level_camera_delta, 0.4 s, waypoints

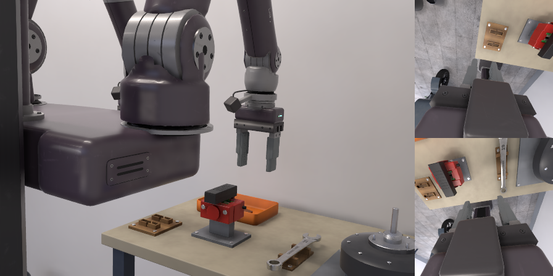R 114 212 987, 0 100 1, 82 1 -57, 60. L -168 209 1157, 1 100 1, 83 0 -56, 30. Base. Camera 427, 1 16 99, 100 -4 0

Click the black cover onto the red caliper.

R514493476499500500500 L500500500 B500500500
